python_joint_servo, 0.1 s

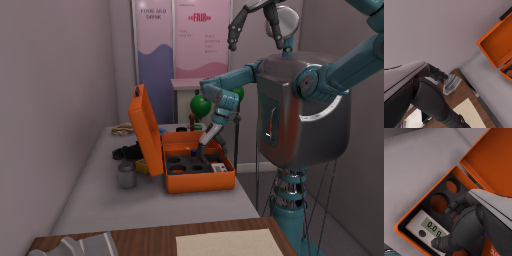R joints 86 -12 -89 83 58 -94 94, 396 147 897, -31 0 -95, 95 0 -31, 56, tips 15 12 125, 21 82 125, 4 82 126. L joints 24 120 26 94 118 -90 16, 372 428 1315, 0 0 -100, -100 0 0, 96, tips 15 12 123, 21 -106 124, 4 -106 125. Torso joints 276. Base. Camera 626 1099 1340, -14 -94 -31, -99 15 0
right.servo_j([1.493, -0.217, -1.548, 1.452, 1.012, -1.644, 1.644])
right.gripper.move(0.056)
right.move_thumb(0.015, 0.012, 0.125)
right.move_index(0.021, 0.082, 0.125)
right.move_middle(0.004, 0.082, 0.126)
left.servo_j([0.425, 2.090, 0.452, 1.642, 2.053, -1.566, 0.281])
left.gripper.move(0.096)
left.move_thumb(0.015, 0.012, 0.123)
left.move_index(0.021, -0.106, 0.124)
left.move_middle(0.004, -0.106, 0.125)
torso.move(0.276)
base.move(0.000, 0.000, 0.000)

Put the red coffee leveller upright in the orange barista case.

right.servo_j([1.510, -0.208, -1.529, 1.467, 1.027, -1.663, 1.641])
right.gripper.move(0.068)
right.move_thumb(0.015, 0.003, 0.125)
right.move_index(0.021, 0.090, 0.125)
right.move_middle(0.004, 0.090, 0.126)
